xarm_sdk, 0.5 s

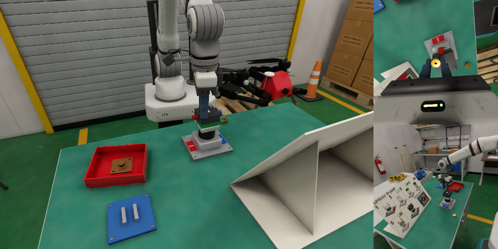R 559 50 142, 0 0 -100, -99 12 -1, 23. Camera 1066 -76 445, -82 13 -55, 17 99 -3
arm.set_servo_cartesian([559.3, 49.7, 142.2, -179.7, -0.2, -97.0])
arm.set_gripper_position(181)

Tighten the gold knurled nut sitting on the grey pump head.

arm.set_servo_cartesian([559.5, 49.8, 143.0, -179.6, 0.2, -161.0])
arm.set_gripper_position(121)
